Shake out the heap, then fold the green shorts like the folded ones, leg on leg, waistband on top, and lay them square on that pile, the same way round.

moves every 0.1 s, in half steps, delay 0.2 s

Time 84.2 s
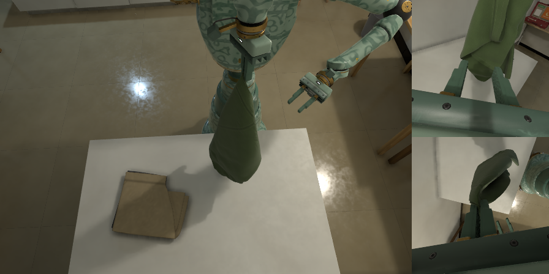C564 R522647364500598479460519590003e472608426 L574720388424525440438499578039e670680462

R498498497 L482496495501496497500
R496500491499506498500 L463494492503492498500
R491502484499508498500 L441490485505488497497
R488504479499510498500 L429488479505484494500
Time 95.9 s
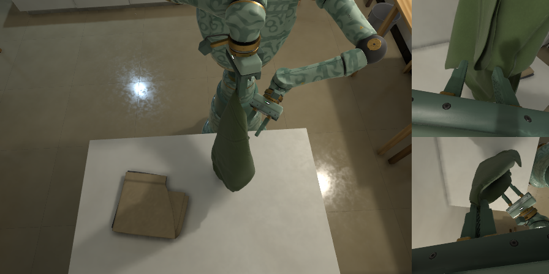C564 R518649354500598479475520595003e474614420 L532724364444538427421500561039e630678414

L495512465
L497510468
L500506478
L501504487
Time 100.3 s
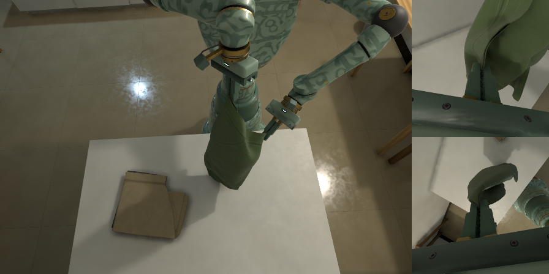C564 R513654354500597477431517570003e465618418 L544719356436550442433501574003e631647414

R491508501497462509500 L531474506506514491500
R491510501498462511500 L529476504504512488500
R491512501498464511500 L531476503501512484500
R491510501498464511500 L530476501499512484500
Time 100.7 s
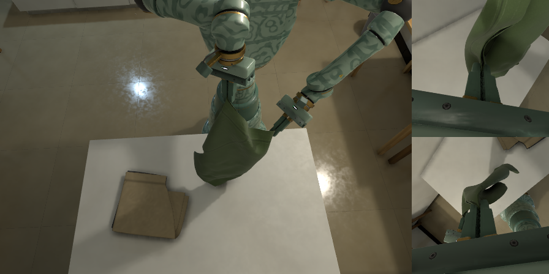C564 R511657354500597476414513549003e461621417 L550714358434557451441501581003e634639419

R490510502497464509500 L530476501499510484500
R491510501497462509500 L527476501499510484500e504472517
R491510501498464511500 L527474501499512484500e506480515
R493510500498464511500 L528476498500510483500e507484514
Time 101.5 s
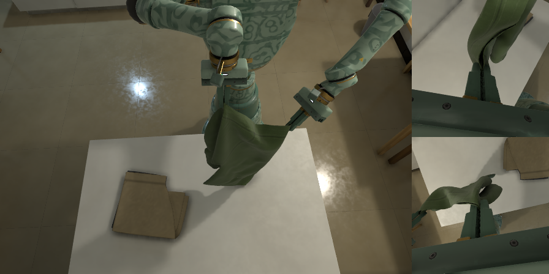C564 R507662354499596472400498497003e455628415 L563705358442572462456512589003e636627425

R496510501498464511500 L522474497499512484500e510500508
R498510501498462511500 L520474498499510484500e509502506
R498508501497462509500 L520474498499510484500e509502506
R498510501496464512500 L519476499499508484500e505500504
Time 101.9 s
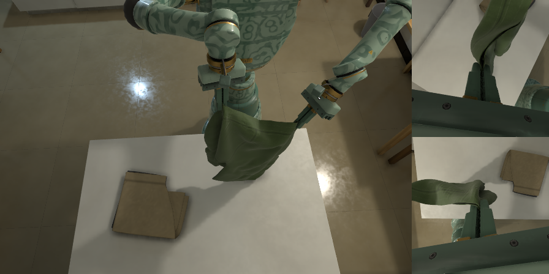C564 R506665354499596471405490471003e452632414 L567700357447578466466517592003e638627427

R498510501496466512500 L519476499497506482500e501494504
R498512501495464513500 L519476499495504479500e498490504
R498512501495464513500 L518474497495504479500e495488503
R498510501496464515500 L518474497495504479500e495490503
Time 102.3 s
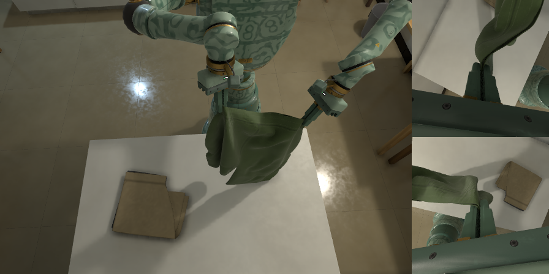C564 R506667353500595469415483450003e451635413 L571695357453583468473521594003e639626429

R500510500496464515500 L518474497495504479500e495492503
R502510499495466513500 L518474497492502478500e497492502
R501510502495466513500 L517474496492502478500e496492501
R499510503496464515500 L515474497495502479500e494494499
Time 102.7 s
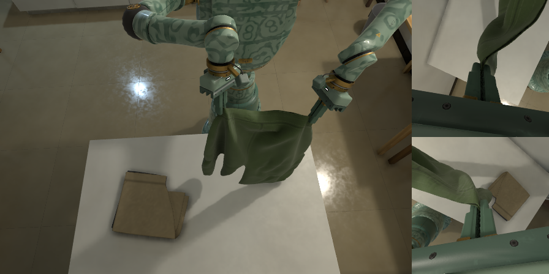C564 R505670353499594465436473428003e449639412 L576690356467588466480528594003e639624429

R498510501496464515500 L515474497495502479500e492496498
R499510498495466513500 L515474497495504479500
R500510500496466512500 L513474498495504479500
R501510502496464515500 L512472499494502480500
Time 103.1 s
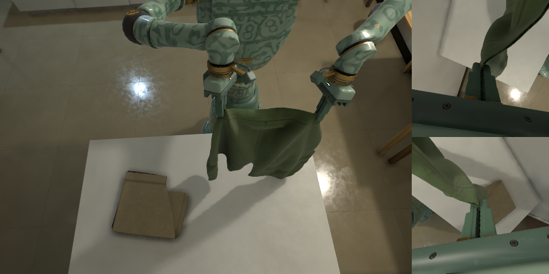C564 R506672353498593462459465416003e448643411 L579685355480591463487535593003e637623429

R501510502496464515500 L512472499492502478500e486484500
R501508502496470512500 L512478499495502482500e491494497
R500506500497478509500 L508482497497502485500e492498496
R500504500497484507500 L506488498498502490500
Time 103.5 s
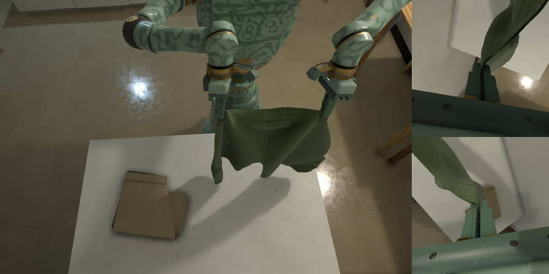C564 R506675353499591459486460410003e447647411 L582679354493591460494540591003e634619430

R501502502498488504500 L503490501498502494500
R499500503 L501494502498500497500
hold
hold
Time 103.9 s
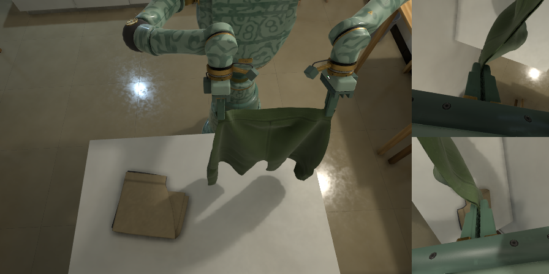C564 R506676353500591458499458409003e447649411 L583677353500591458499542591003e633619429

hold
hold
hold
L501496504
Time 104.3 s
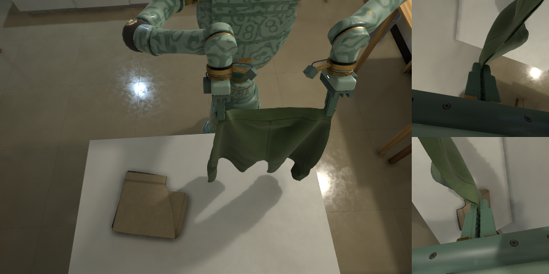C564 R506676353500591458500458409003e446650411 L583677353501591458499542591003e633619429

hold
L501498502
hold
hold
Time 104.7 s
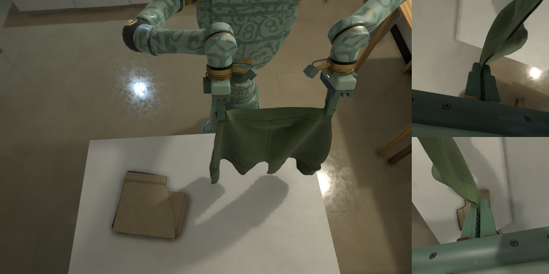C564 R506676353500591458500458409003e446650411 L583676354501591458499542591003e633618429

hold
hold
hold
hold
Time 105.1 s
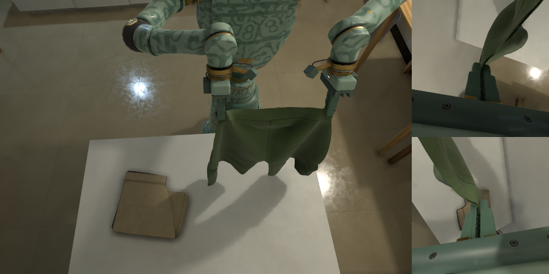C564 R506676353500591458500458409003e446650411 L583677354501591458499542591003e633619429

hold
hold
hold
hold
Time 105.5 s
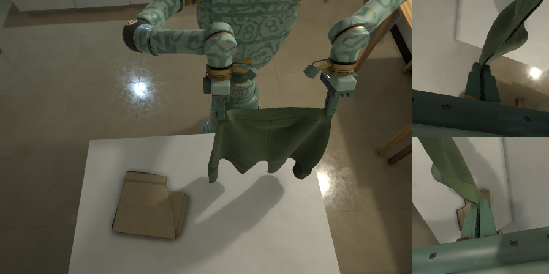C564 R506676353500591458500458409003e446650411 L583677354501591458499542591003e633619429

hold
hold
hold
L502498503
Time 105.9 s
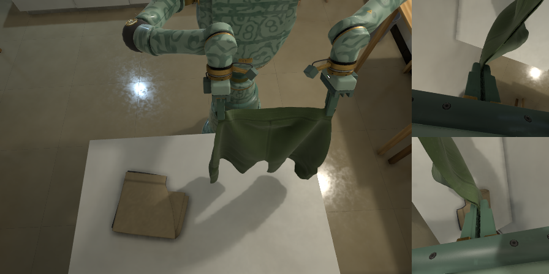C564 R506676353500591458500458409003e446650411 L583676354501591458499542591003e633619429

L507498503
L511498502
L513498501
L513498501
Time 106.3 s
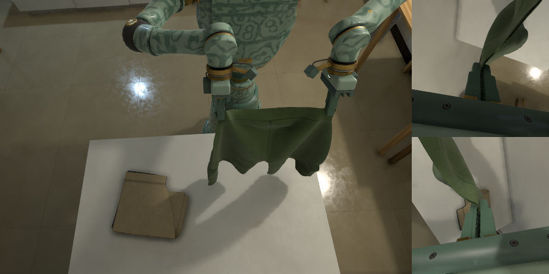C564 R506676353500591458500458409003e446650411 L584677354501591458499542591003e633619430

L511498502
L511498502
L513498501
L513498501
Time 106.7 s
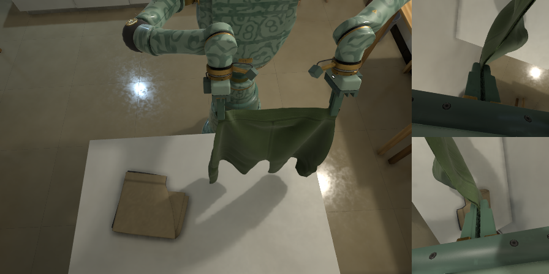C564 R506676353500591458500458409003e446650411 L587677354501591458499542591003e635619430

L511498502
L511498502
L511496502
L512498504
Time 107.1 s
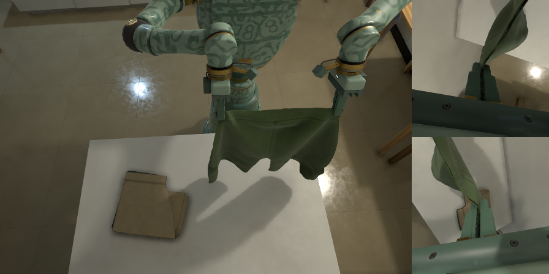C564 R506676353500591458500458409003e446650411 L589677354501591458499542591003e637620431

L512498504
L513498501
L513498501
L511498502
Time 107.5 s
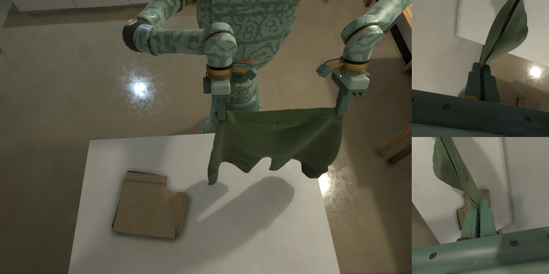C564 R506676353500591458500458409003e446650411 L592677354501591458499542591003e639621432

L511498502
L511498502
L511498502
hold
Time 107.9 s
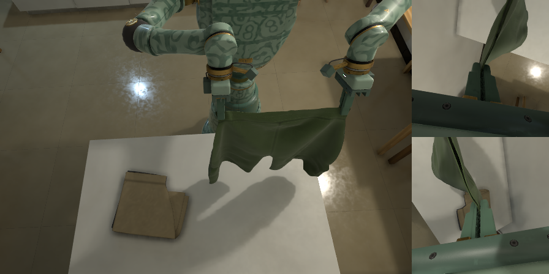C564 R506676353500591458500458409003e446650411 L594676354501591458499542591003e640621433

hold
hold
hold
hold
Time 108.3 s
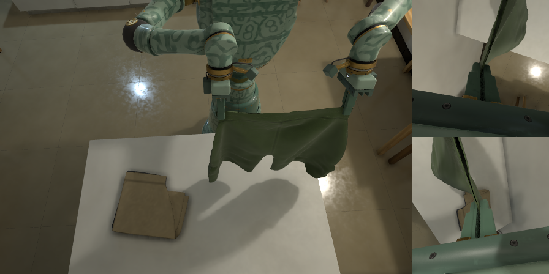C564 R506676353500591458500458409003e446650411 L595676354501591458499542591003e641622433

hold
hold
hold
hold
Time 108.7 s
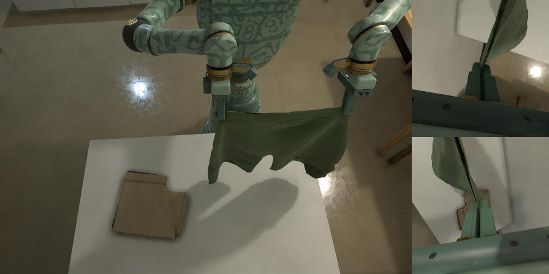C564 R506676353500591458500458409003e446650411 L595676354501591458499542591003e641622433

hold
hold
hold
hold
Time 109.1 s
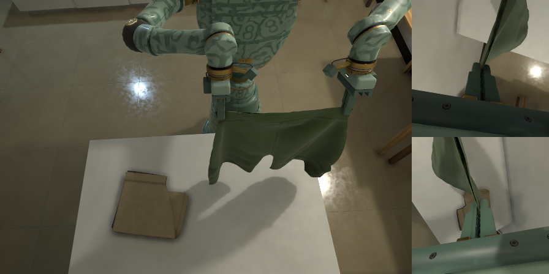C564 R506676353500591458500458409003e446650411 L595676354501591458499542591003e641622433

hold
hold
hold
hold
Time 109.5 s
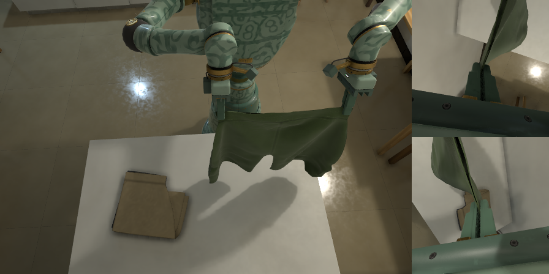C564 R506676353500591458500458409003e446650411 L595676354501591458499542591003e641622433

hold
hold
hold
hold
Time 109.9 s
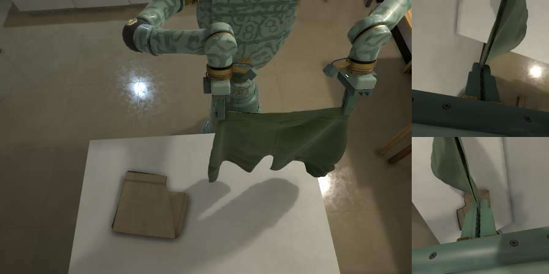C564 R506676353500591458500458409003e446650411 L595676354501591458499542591003e641622433

hold
hold
hold
hold
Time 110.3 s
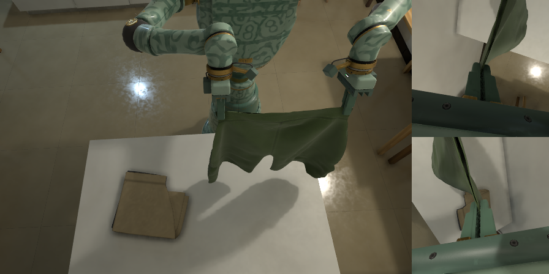C564 R506676353500591458500458409003e446650411 L595676354501591458499542591003e641622433

hold
hold
hold
hold
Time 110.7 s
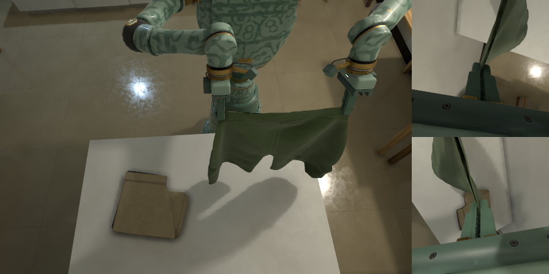C564 R506676353500591458500458409003e446650411 L595676354501591458499542591003e641622433

hold
L503498501
L506498501
L508498502
L511498502
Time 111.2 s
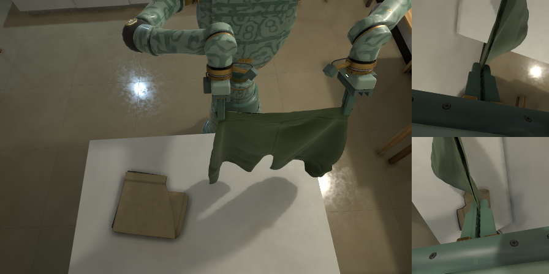C564 R506676353500591458500458409003e446650411 L595676354501591458499542591003e641622433

L511498502
L497498502
hold
hold
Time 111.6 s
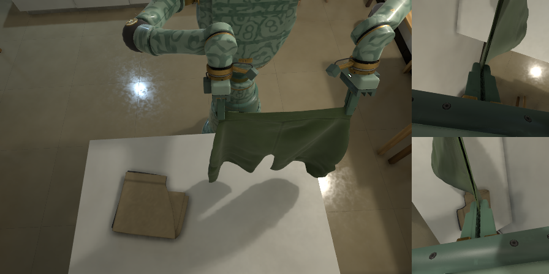C564 R506676353500591458500458409003e446650411 L597676354500591458499542591003e642622434

hold
L501498502
hold
hold
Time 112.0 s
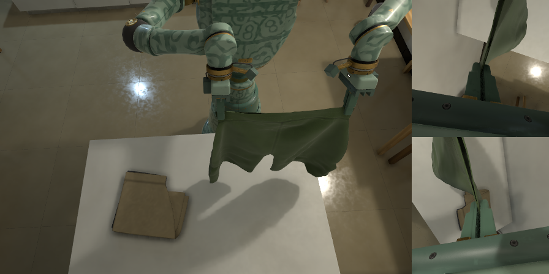C564 R506676353500591458500458409003e446650411 L596676354501591458499542591003e642622434

hold
hold
hold
hold
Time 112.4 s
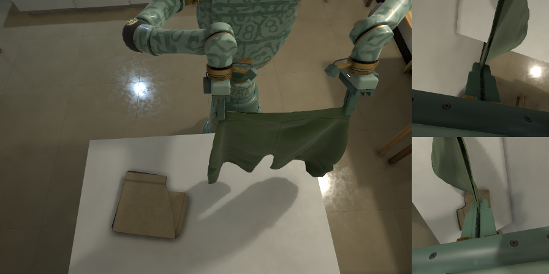C564 R506676353500591458500458409003e446650411 L596676354501591458499542591003e642622434

hold
hold
hold
hold
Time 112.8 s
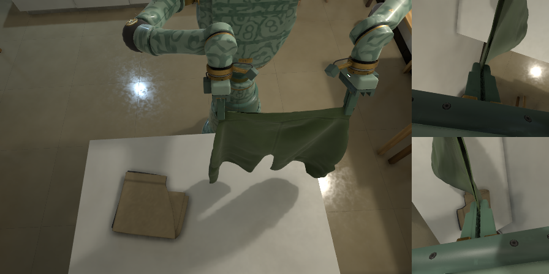C564 R506676353500591458500458409003e446650411 L596676354501591458499542591003e642622434

hold
hold
hold
hold
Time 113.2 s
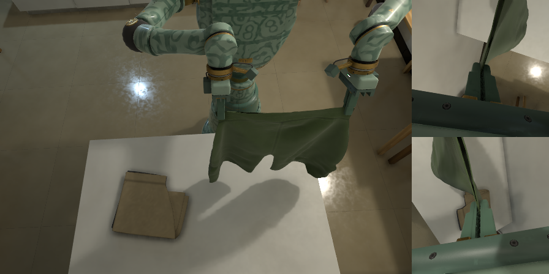C564 R506676353500591458500458409003e446650411 L596676354501591458499542591003e642622434

hold
hold
hold
hold
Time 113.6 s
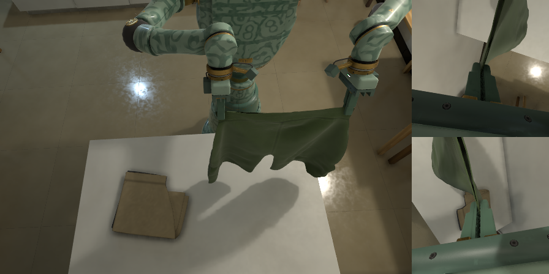C564 R506676353500591458500458409003e446650411 L596676354501591458499542591003e642622434

hold
hold
hold
hold
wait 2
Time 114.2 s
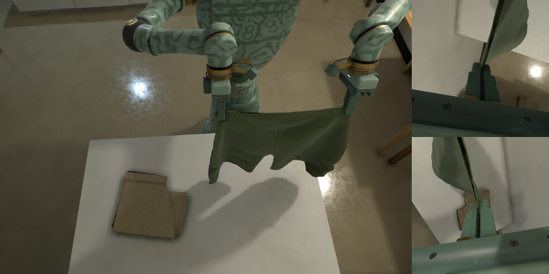C564 R506676353500591458500458409003e446650411 L596676354501591458499542591003e642622434

hold
hold
hold
hold
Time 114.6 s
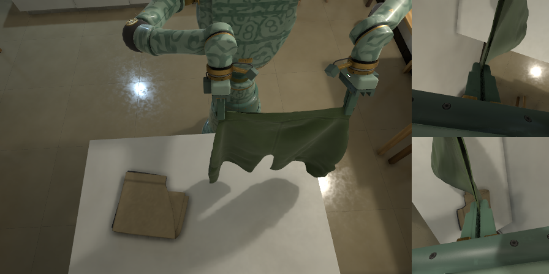C564 R506676353500591458500458409003e446650411 L596676354501591458499542591003e642622434

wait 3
R500410483 L495410482
R501338466 L489338466
R501364477 L488364476
R499458503 L494458502
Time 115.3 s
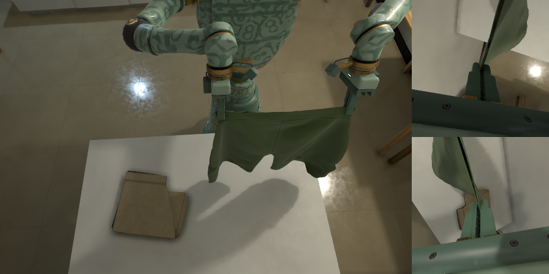C564 R506671351500591458500458409003e448646411 L596671352501591458499542591003e640621433

R500550549 L500550549e538504527
R499606593 L502608594e573516549
R498634623 L501634624e580528552
R498608606 L500604605e557526536
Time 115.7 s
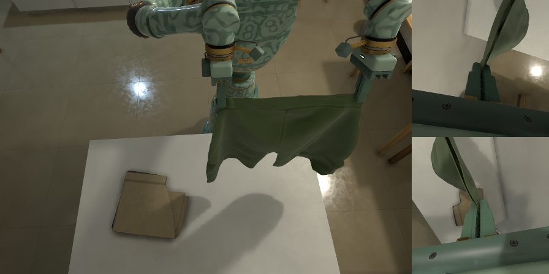C564 R506658351500590457500457410003e451638412 L595658352501590457499543590003e637616435

R500556556 L499554554
R501488487 L501486487
R500424427 L500424427
R500382395 L499382393
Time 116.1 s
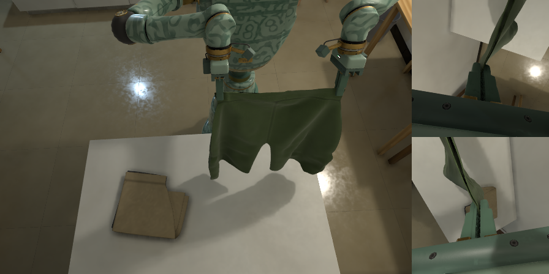C564 R506678371500590456500456410003e439647415 L595678372501590457499543590003e649620442

R500372388 L499374389
R501410424 L499410425
R501464473 L499464471
R499534534 L502534535e526502521
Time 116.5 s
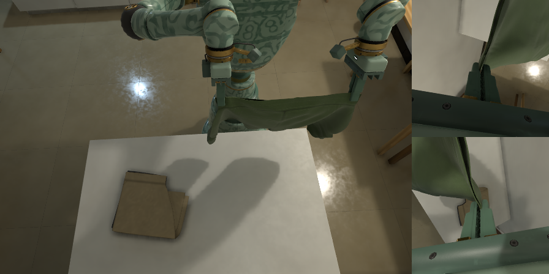C564 R506659352500591459500459409003e451638412 L595659353500591459499541591003e637616434

R498592589 L503592588e565512545
R497626619e417560516 L500624619e580524552
R500616612 L499614610e567536537
R500570566 L500570566
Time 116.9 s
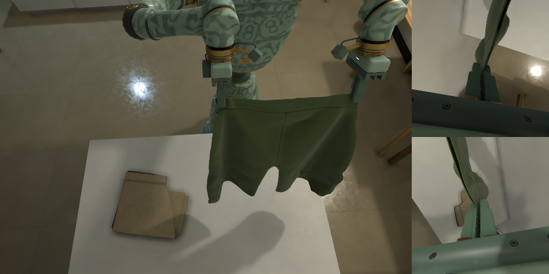C564 R506663356500590456500456410003e447640413 L595663357501590457499543590003e640616437

R498512508 L500508507
R500440447 L500438444e474492477
R502392404 L500392402e447480459
R501370385 L501370385e423472449
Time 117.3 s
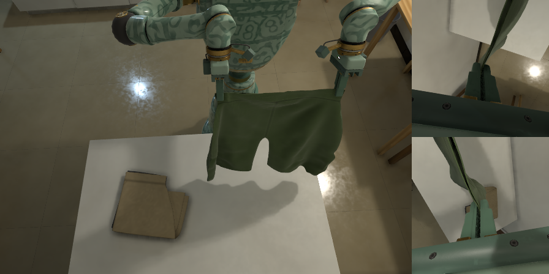C564 R506678370500590457500457410003e439647415 L595679371501590457499543590003e649621442

R499396408 L501396410e430478459
R500446454 L499446457
R499518513 L499516513
R500586566 L501586565
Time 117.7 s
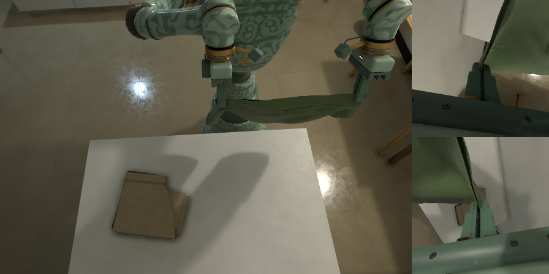C564 R506655349500591459500459409003e454637411 L595656350500591459499541591003e635617433

R498634599 L501634597
R499628593 L499626593e562532533
R500574556 L499570554
R501520502 L500516500
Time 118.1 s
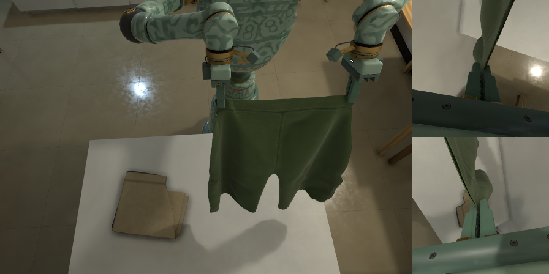C564 R506669359500590456500456410003e444644413 L595670360501590457499543590003e644621437

R499490440 L501488438
R500484415 L500484415
R499488442 L501488441
R500494483
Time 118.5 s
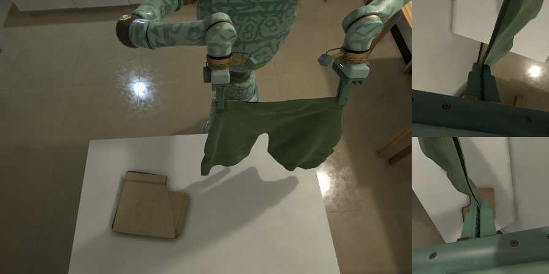C564 R506677360500591458500458409003e443648412 L595678361501591458499542591003e645623436

L501494504
hold
hold
hold
